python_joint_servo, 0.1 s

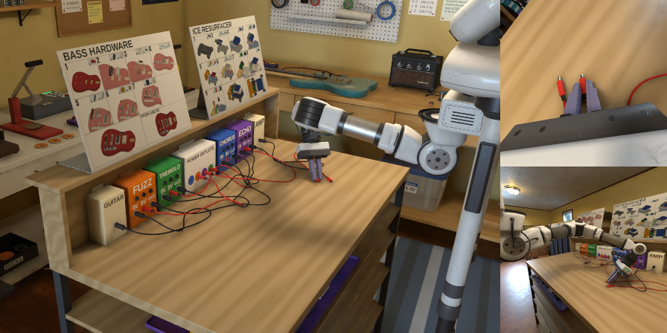R joints -13 101 111 89 62 105 156, 641 -165 866, -42 45 -79, 73 68 0, 11. Torso joints 621. Base. Camera 59 1397 1600, 44 -81 -39, -87 -49 3
arm.servo_j([-0.224, 1.766, 1.934, 1.548, 1.088, 1.829, 2.729])
arm.gripper.move(0.011)
torso.move(0.621)
base.move(0.000, 0.000, 0.000)

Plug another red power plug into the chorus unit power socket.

arm.servo_j([-0.226, 1.770, 1.930, 1.551, 1.083, 1.832, 2.728])
arm.gripper.move(0.000)
